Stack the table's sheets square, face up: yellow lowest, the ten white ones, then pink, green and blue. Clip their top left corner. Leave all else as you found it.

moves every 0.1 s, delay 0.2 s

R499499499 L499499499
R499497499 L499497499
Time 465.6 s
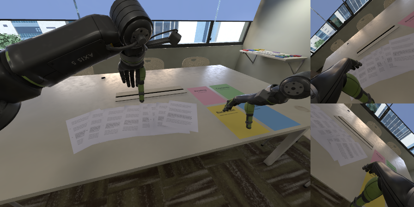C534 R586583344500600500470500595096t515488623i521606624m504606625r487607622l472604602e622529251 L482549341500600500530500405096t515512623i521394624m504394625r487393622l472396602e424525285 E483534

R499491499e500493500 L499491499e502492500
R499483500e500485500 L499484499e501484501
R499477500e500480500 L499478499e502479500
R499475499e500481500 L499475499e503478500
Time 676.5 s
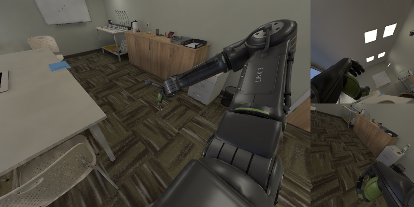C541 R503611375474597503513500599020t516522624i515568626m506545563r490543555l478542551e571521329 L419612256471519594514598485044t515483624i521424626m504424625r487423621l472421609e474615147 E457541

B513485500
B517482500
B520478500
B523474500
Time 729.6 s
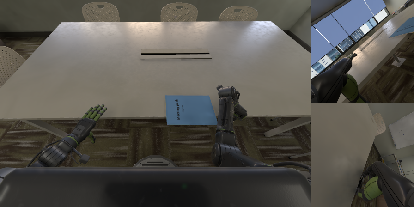C557 R613659321500594466600500501017t519524624i515567625m506545563r489543556l478542551e566622265 L425643306515589543471545416096t515536606i526357596m504347602r483355597l461375583e381585201 E500557

Rt504537485i506466485
hold
hold
R499503503
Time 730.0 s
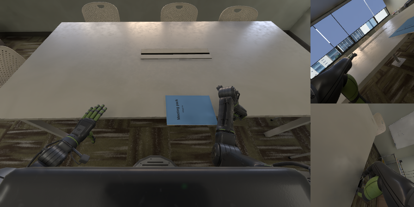C557 R613659321500594466600500501016t520525624i515567625m506545563r489543556l478542551e566622265 L425643306515589543471545416096t515536606i526357596m504347602r483355597l461375583e381585201 E500557

R499505504
R499506505
R499506505
hold
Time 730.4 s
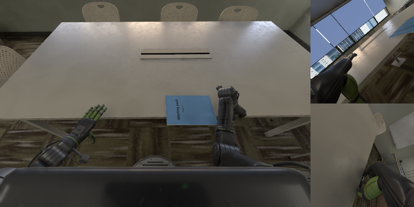C557 R613660322501594466600500501016t520525624i515567625m506545563r489543556l478542551e566622266 L425643306515589543471545416096t515536606i526357596m504347602r483355597l461375583e381585201 E500557

hold
R499502502
R499498499
R500493496
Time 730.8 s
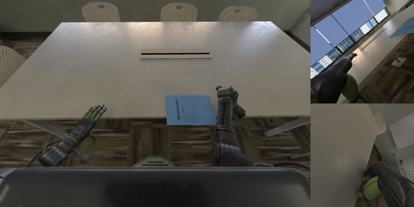C557 R613661323501594466600500501016t518525624i515567625m506545563r489543556l478542551e566622266 L426643306515589543471545416096t515536606i526357596m504347602r483355597l461375583e381585202 E500557

R500489494e504501495
R500484493t503533487i505469487e505501496
R499473495t501526492i503476492m500501499l501500499e505499501
R499463499t501518496i502484496
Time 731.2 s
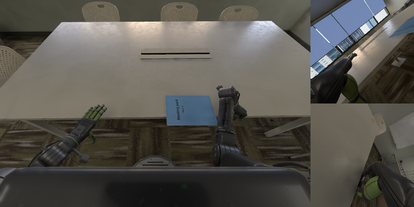C557 R613658320500594466600500501016t521525624i515567625m506545563r489543556l478542551e567622263 L425644305515589543471545416096t515536606i526357596m504347602r483355597l461375583e381585201 E500557

R497462501501498500500t501520495i503482495
R495466502502495501500t500519495i502484496
R491474503504490501500t501520494i503483495l500500501
R488483505505486502500t500519495i502484496m500499501
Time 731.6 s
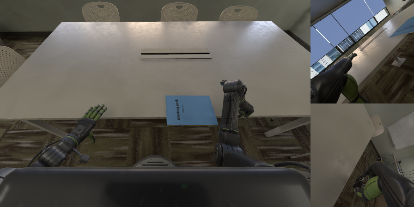C557 R611643320501594467600500504018t522524624i515567625m506546562r489543555l478542550e569621265 L425643305515589543471545416096t515536606i526357596m504347602r483355597l461375583e381585201 E500557

R483489507505485502500
R480490509506485502500
R477492510506484502500
R474493512506484502500
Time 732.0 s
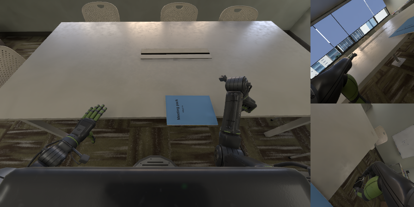C557 R605635323505597475597501524017t521524624i515567625m506545563r489543556l478542551e567623262 L425643306515589543471545416096t515536606i526357596m504347602r483355597l461375583e381585201 E500557

R471495514506485502500
R471497514505486502500
R482498508503491501500
hold
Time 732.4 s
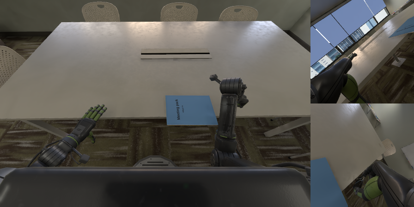C557 R593633329507599486589500547017t521524624i515567625m506545563r489543556l478542551e563624260 L425643306515589543471545416096t515536606i526357596m504347602r483355597l461375583e381585201 E500557

hold
hold
hold
R501500501
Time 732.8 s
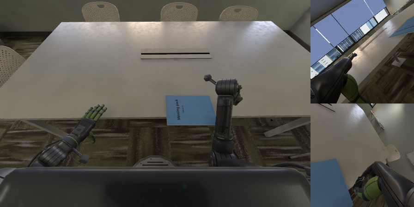C557 R590632330507599488586500551017t521524624i515567625m506545563r489543556l478542551e563624259 L425643306515589543471545416096t515536606i526357596m504347602r483355597l461375583e381585201 E500557

hold
hold
R501500500
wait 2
R480500503501487502500t500517496i502485496e501502492
R459500507503473504500t499516496i502486496e501504486
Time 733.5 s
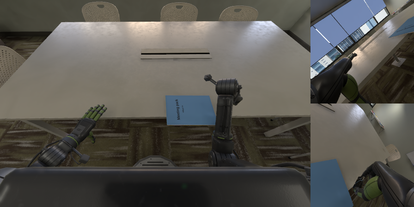C557 R591633331507599488586500551017t521524624i515567625m506545563r489543556l478542551e563624259 L425643306515589543471545416096t515536606i526357596m504347602r483355597l461375583e381585201 E500557

R451499507503468505500t500515497i502487497e513502485
R451499505503467505500t500518495i502485496e525499488
R453500503503468505500t501520494i503482495e520499490
R453501502502468505500t501523493i503480494e509500492
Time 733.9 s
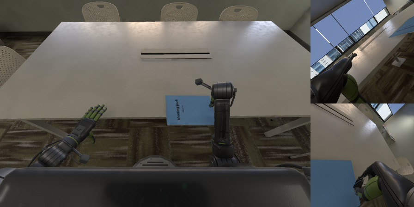C557 R574632334506600494560501580018t520523624i515567625m506545563r489543556l478542551e568625254 L426644306515589543471545416096t515536606i526357596m504347602r483355597l461375583e381585201 E500557

R452501501502467505500t501525493i504478493
R451500499502468504500t501527492i504476492
R450501497501470502500t501528491i504475491
R449502496500471501500
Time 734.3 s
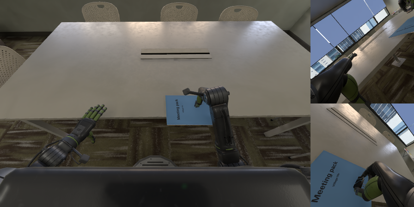C557 R552633335501600500515500599017t520524624i515567625m506545563r489543556l478542551e571625251 L425643306515589543471545416096t515536606i526357596m504347602r483355597l461375583e381585201 E500557

R450503495500472501500t501527491
R450503494500472501500
R450503494500472500500
R450504493499471500500
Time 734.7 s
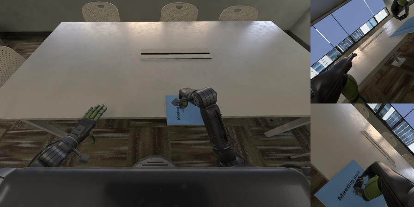C557 R529634333500600500472500596017t520524624i515567625m506545563r489543556l478542551e569624255 L425643306515589543471545416096t515536606i526357596m504347602r483355597l461375583e381585201 E500557

R454504493500469501500e500493521
R461505494500468501500e508489525
R474506496499468501500e509488524
R484505497499468501500
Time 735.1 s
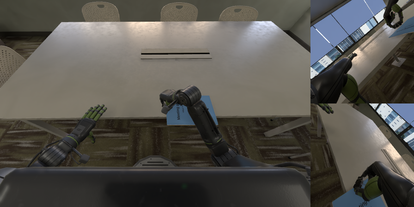C557 R508635330501600501432500573017t520524624i515567625m506545563r489543556l478542551e569622264 L426644306515589543471545416096t515536606i526357596m504347602r483355597l461375583e382585201 E500557

R493504499499468501500
R498503500498468501500
R501503500497468500500
R501503500497468500500
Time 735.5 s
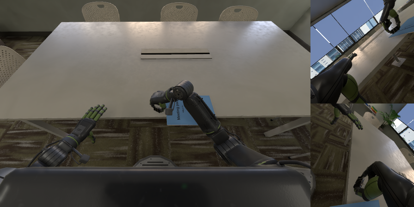C557 R501638329500600499405501532017t520524624i515567625m506545563r489543556l478542551e571616274 L426644305515589543471545416096t515536606i526357596m504347602r483355597l461375583e381585201 E500557

R501503501498468500500
R500503500498468500500
R500503500498468500500
R500504500498467500500e489479526
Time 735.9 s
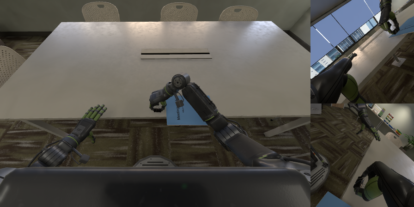C557 R501640329502600496401501483017t520524624i515567625m506545563r489543556l478542551e569609285 L425644305515589543471545416096t515536606i526357596m504347602r483355597l461375583e381585201 E500557

R501505499498468500500e493473529
R501505499498468499500e490469529
R501506500497468498500e483468528
R501508500497468497500e475472523
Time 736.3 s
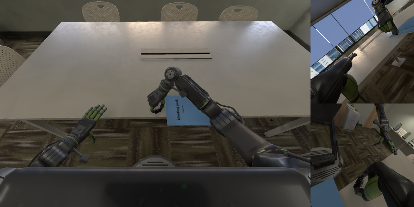C557 R500642328505600495422501438017t520524624i515567625m506545563r489543556l478542551e565598297 L426644305515589543471545416096t515536606i526357596m504347602r483355597l461375583e381585201 E500557

R500509499498468497500e469478517
R500509499498471497500t501523493i504478494e468482511
R501509499499482498500t501526492i504476493e478489506
R501509499t500518495i503483496e491496502
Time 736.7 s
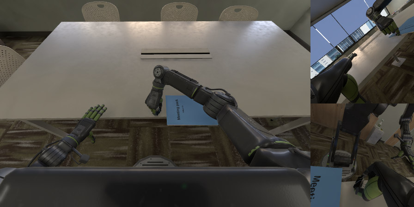C557 R500646328512599495460500408017t520524624i515567625m506545563r489543556l478542551e552588305 L426643305515589543471545416096t515536606i526357596m504347602r483355597l461375583e381585201 E500557

R501509499t499513497i501488497
R501509499
R501505499t500513497
hold
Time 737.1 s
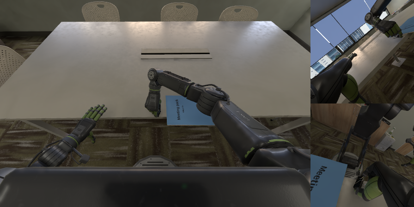C557 R500651328513599496470500405018t519524624i515567625m506545563r489543556l478542551e549587305 L426644305515589543471545416096t515536606i526357596m504347602r483355597l461375583e382585201 E500557

hold
hold
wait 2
R500499498
hold
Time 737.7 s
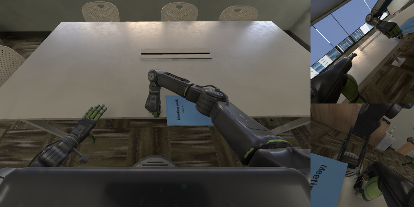C557 R500652328513599496470500405018t519523624i515567625m506545563r489543556l478542551e549587305 L426644305515589543471545416096t515536606i526357596m504347602r483355597l461375583e382585201 E500557

R501499499
hold
R501499500500498500500
R501499501500493500500
R501500501500488500500
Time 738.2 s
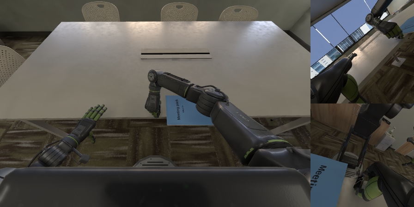C557 R500652328513599496471500404018t519523624i515567625m506545563r489543556l478542551e549587305 L426644305515589543471545416096t515536606i526357596m504347602r483355597l461375583e382585201 E500557

R501502500500491500500e491493503
R501503500
Rt501515496
Rt501518496i502485497
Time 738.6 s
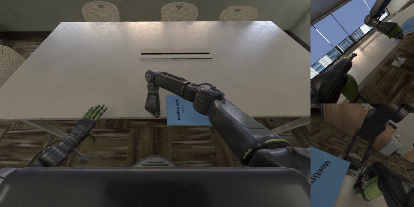C557 R500652328514599497482500402018t519523624i515567625m506545563r489543556l478542551e546585306 L426644305515589543471545416096t515536606i526357596m504347602r483355597l461375583e382585201 E500557

Rt502520495i503483496
Rt502523493i503480494
Rt502524493i504478494
R502501499t501521494i503481495
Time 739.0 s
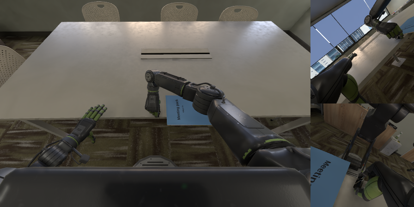C557 R500652328514599497482500402017t520524624i515567625m506545563r489543556l478542551e546585306 L426643305515589543471545416096t515536606i526357596m504347602r483355597l461375583e382585201 E500557

R502500499t500518495i502484496
Rt500516496i501486497
Rt500514496i502488497
Rt500513497i502489498
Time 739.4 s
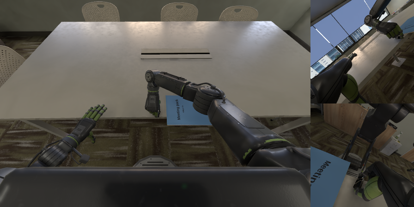C557 R500652328514599497482500402018t520524624i515567625m506545563r489543556l478542551e546585306 L426643305515589543471545416096t515536606i526357596m504347602r483355597l461375583e382585201 E500557

hold
Rt500512498i501490498
Rt499510498i501491498
hold
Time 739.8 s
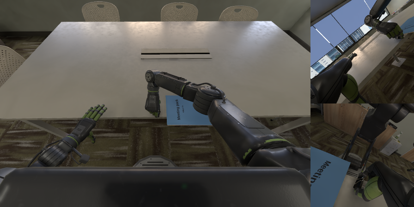C557 R501652328514599497482500402018t519523624i515568625m506545563r489543556l478542551e546585306 L426643305515589543471545416096t515536606i526357596m504347602r483355597l461375583e382585201 E500557

Rt500511498
Rt500509499i501493499
Rt500503500i500498500
Rt500499500i500501500
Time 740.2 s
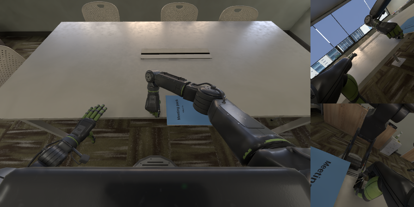C557 R501652328514599497482500402019t519522625i515567625m506545563r489543556l478542551e546585306 L426643305515589543471545416096t515536606i526357596m504347602r483355597l461375583e382585201 E500557

Rt500497500i500503500
Rt500496500i500504500
Rt498490499i500512499m500499505r500498504l501498503
Rt497492499m500499506r500499504l501497504
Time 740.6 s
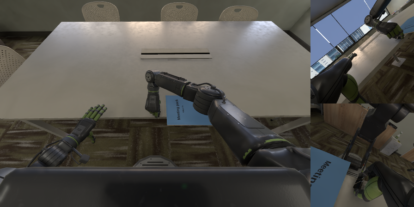C557 R501652328514599497482500402025t519519625i514571626m506545563r489543556l478542551e546585306 L426643305515589543471545416096t515536606i526357596m504347602r483355597l461375583e382585201 E500557

Rt497497500i500506500m500500506r501498507l501499503
Rm500500506r500500504l500500502
Ri501499500m500500505r500501503l500500502
Ri501499500r500500502
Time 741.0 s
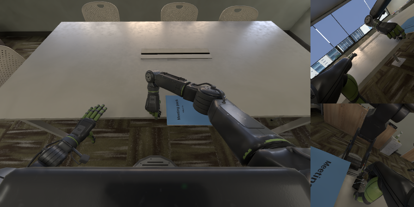C557 R501652328514599497482500402035t516512625i514581625m506544570r490541562l478540555e546585306 L426643305515589543471545416096t515536606i526357596m504347602r483355597l461375583e382585201 E500557

Rm500500502r500500502l500500502
Rl501500502
Rr500499501
Rr500499501l501500502
hold
Rl500499501
hold
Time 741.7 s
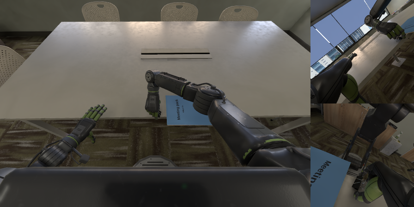C557 R501652328514599497482500402034t515513625i515580625m506544574r490540566l479539559e546585306 L426643305515589543471545416096t515536606i526357596m504347602r483355597l461375583e382585201 E500557

hold
Rt500488500i500512500
hold
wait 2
R501494499
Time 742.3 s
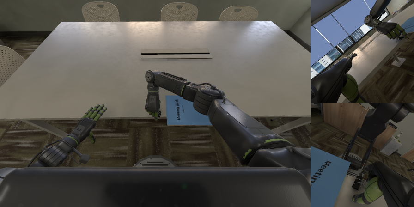C557 R501652328514599497482500402051t515502625i515592625m506544574r490540566l478539559e546585306 L426643305515589543471545416096t515536606i526357596m504347602r483355597l461375583e382585201 E500557

R501484499
R501477500
R501476500
R500476499500503500500
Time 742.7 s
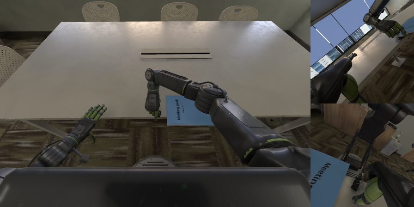C557 R501647328514599498482500402052t515501625i515592625m506544574r490540566l478539559e549583307 L426643305515589543471545416096t515536606i526357596m504347602r483355597l461375583e382585201 E500557

R501477499501508501500e514490506
R502480499501515501500e522486506
R503483500502524501500e531491502
R504485500502530502500e537499497
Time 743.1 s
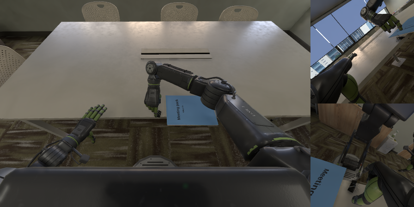C557 R501637328513599497470501405052t515501625i515592625m506544574r490540566l478539559e556579309 L426644305515589543471545416096t515536606i526357596m504347602r483355597l461375583e382585201 E500557

R505486500502532502500e538504492
R506487500502533502500e538508488
R507489500503532502500
R508490500503532502500
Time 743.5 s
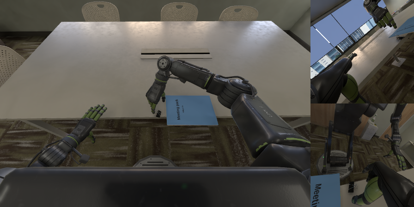C557 R502631329509600495430503429052t515501625i515592625m506544574r490540566l478539559e572580306 L426644305515589543471545416096t515536606i526357596m504347602r483355597l461375583e381585201 E500557

R508491500503532502500
R509493500502532502500
R510495500502532502500
R510495500503532502500
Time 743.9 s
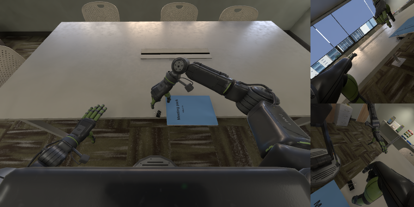C557 R505627329504600496404503471052t515501625i515592625m506544574r490540566l478539559e587582299 L425644305515589543471545416096t515536606i526357596m504347602r483355597l461375583e381585201 E500557

R509496499503532502500
R509497499502532501500
R509498499502532501500
R509499499501532501500
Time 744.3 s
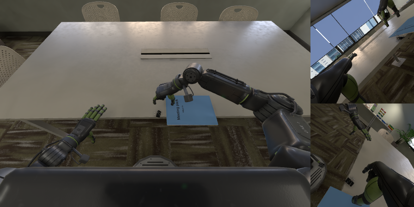C557 R509626329501600499402501520052t515501625i515592625m506544574r490540566l478539559e598582291 L425643305515589543471545416096t515536606i526357596m504347602r483355597l461375583e381585201 E500557

R509500498501532501500
R509499497500532500500
R510499497500532500500
R510500496500532500500
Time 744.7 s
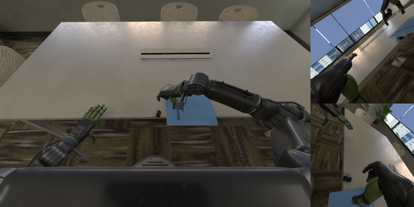C557 R513626329500600500423500564052t515501625i515592625m506544574r490540566l478539559e602585286 L425643305515589543471545416096t515536606i526357596m504347602r483355597l461375583e381585201 E500557

R510500495500533500500e494511497
R511499495500533500500
R511499494500532499500
R512499493500532499500e486511504
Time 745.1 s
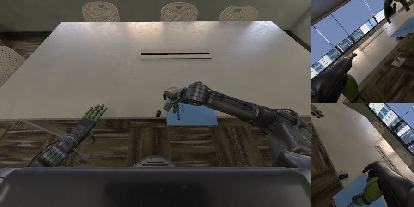C557 R517626327499600500463500593052t515501625i515592625m506544574r490540566l478539559e600591283 L425644305515589543471545416096t515536606i526357596m504347602r483355597l461375583e381585201 E500557

R512500492500532500500e485509506
R512500493500532500500
R512500492500532499500
R510499493500525499500
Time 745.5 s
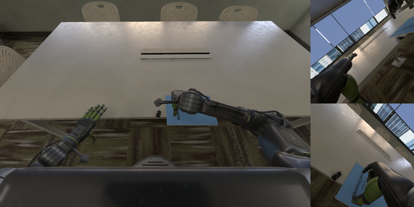C557 R523625324499600500511500599052t515501625i515592625m506544574r490540566l478539559e594596285 L425643305515589543471545416096t515536606i526357596m504347602r483355597l461375583e381584201 E500557

hold
hold
hold
R501500500500500500500
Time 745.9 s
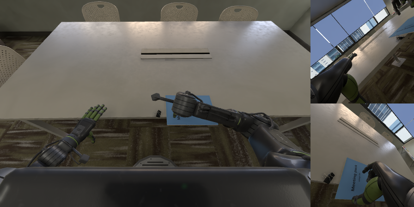C557 R525625322500600500533500594052t515501625i515592625m506544574r490540566l478539559e590599285 L425643305515589543471545416096t515536606i526357596m504347602r483355597l461375583e381584201 E500557

hold
Ri500501500m500500501
Rt500497500i501504500m499501511r500500503l501500501
Rt500492500i503509500m498512532r499501525l501498514
Rt500489499i505508500m498541546r497526551l499510538
Rt500491498i505508499m499554537r495559549l494540546
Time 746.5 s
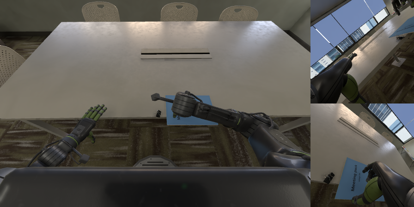C557 R525625322500600500533500594060t515497625i516597625m505545590r490539574l479537564e590599285 L425643305515589543471545416096t515536606i526357596m504347602r483355597l461375583e381584201 E500557

Ri503505499m500543515r499558527l491561527
Rm500525501r500539504l493551503
Rm500511499r501516498l500523495
Rm500506500l501508497
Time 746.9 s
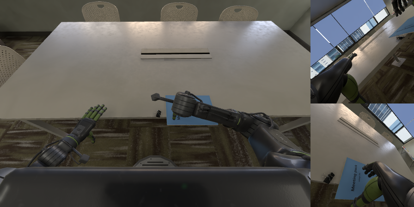C557 R525625322500600500533500594096t515488623i521606624m504600626r487600623l471594607e590599285 L425643305515589543471545416096t515536606i526357596m504347602r483355597l461375583e381584201 E500557

Rl501503499
Rl500504498
R496498501499497502500t500516501i500490501m500489499r500490500l500493503
R486494505498491506500t500517501i500488501m500488499r500488500l500491504
R479491507497486509500t500514501i500487500m500488500r500489500
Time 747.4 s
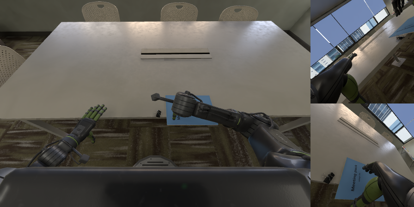C557 R525625322499600500533500595096t515489623i521605624m504606625r487606622l472603603e590599285 L425643305515589543471545416096t515536606i526357596m504347602r483355597l461375583e381584201 E500557

R478490507498485510500t500513500i500489500m500487501r500489500l500492503
R479489506499485511500t500514500i500488500m500487500r500488500l500482502
R480488505500485511500t500513500i500488500m500488500r500489500e507494500
R482488504502486511500t500509500i500488500m500488500r500488500l501489500e508494499
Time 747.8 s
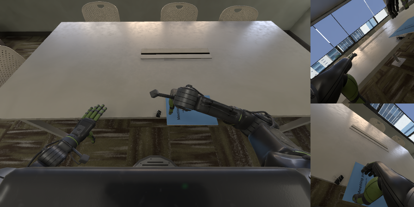C557 R515622325487599496512506599063t515510624i521587625m504588626r487589622l472590609e590597286 L425643305515589543471545416096t515536606i526357596m504347602r483355597l461375583e381584201 E500557

R483488504503486512500t500501500i500499500m500499500r500493500l501500500
R485489502504486513500t500505499i500497500m500499500r500493500l500499500
R487490501505487513500t500499500i500499500m500499500
R489491500506488513500t500503500i500495500m500496500l500498500
